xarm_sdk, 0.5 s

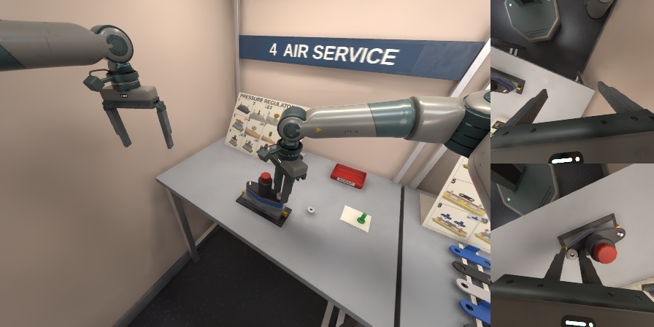R 569 -83 951, 0 0 -100, 89 45 0, 34. L 611 344 1112, 0 0 -100, 0 100 0, 128. Base. Camera 143 7 1403, 80 5 -60, 7 -100 0
right.set_servo_cartesian([569.3, -83.1, 950.8, 179.8, -0.1, 116.9])
right.set_gripper_position(225)
left.set_servo_cartesian([610.8, 343.7, 1112.0, -179.9, -0.1, -180.0])
left.set_gripper_position(850)
base.move(0.0, 0.0, 0.0)

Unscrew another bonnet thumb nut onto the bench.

right.set_servo_cartesian([569.6, -83.1, 950.9, 180.1, -0.3, 43.7])
left.set_servo_cartesian([610.8, 343.7, 1111.9, -180.0, -0.1, -180.0])
